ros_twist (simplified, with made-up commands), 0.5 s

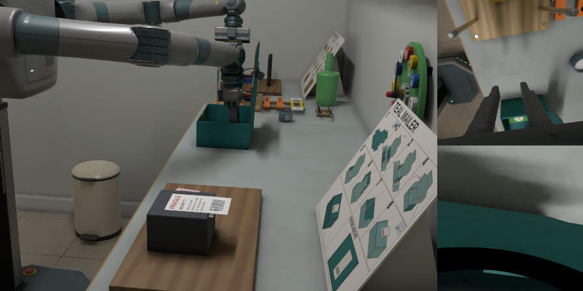R 683 151 856, 9 0 -100, 4 -100 0, 55. L 612 512 1001, 1 -34 -94, 100 3 0, 40. Base. Camera 869 -1443 1332, -14 94 -30, 99 16 3

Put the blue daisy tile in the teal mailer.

right_twist: {linear: {x: 0.001, y: 0.000, z: 0.000}, angular: {x: 0.00, y: 0.00, z: 0.00}}
right_gripper: {position: 0.070}
left_twist: {linear: {x: 0.000, y: 0.000, z: 0.000}, angular: {x: 0.00, y: 0.00, z: 0.00}}
left_gripper: {position: 0.040}
cmd_vel: {linear: {x: 0.000, y: 0.000}, angular: {z: 0.000}}
